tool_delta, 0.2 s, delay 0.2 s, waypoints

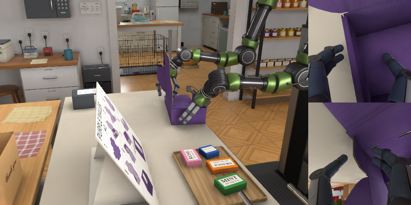R 61 490 1411, -14 88 -46, 92 -5 -38, 53, tips 0 -36 146, 12 35 146, -12 35 146. L 132 512 1144, -62 78 -1, 22 19 96, 86, tips 0 60 144, 12 -42 146, -12 -43 147. Base. Camera 545, 0 36 93, 100 1 0

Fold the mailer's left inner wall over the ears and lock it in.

R500501500500500500499t500500500i500500500m500500500 L495515517499499502485t500484501i500500500m500500500 B501500500
